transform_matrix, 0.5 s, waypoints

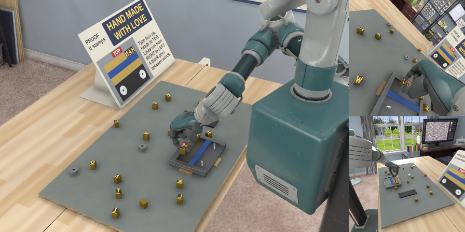R 413 -5 66, 3 -5 -100, 96 29 1, 6, tips 15 32 124, 16 61 125, 7 45 64, -10 42 58, -21 41 52. Camera -283 707 885, 59 -57 -58, -70 -72 0
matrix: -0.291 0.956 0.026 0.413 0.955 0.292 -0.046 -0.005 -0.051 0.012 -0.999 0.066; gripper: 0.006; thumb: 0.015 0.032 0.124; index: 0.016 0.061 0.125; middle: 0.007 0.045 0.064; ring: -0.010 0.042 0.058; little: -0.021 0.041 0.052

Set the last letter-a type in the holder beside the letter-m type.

matrix: -0.276 0.961 -0.008 0.415 0.961 0.276 -0.027 -0.012 -0.024 -0.015 -1.000 0.053; gripper: 0.000; thumb: 0.016 0.038 0.122; index: 0.016 0.056 0.124
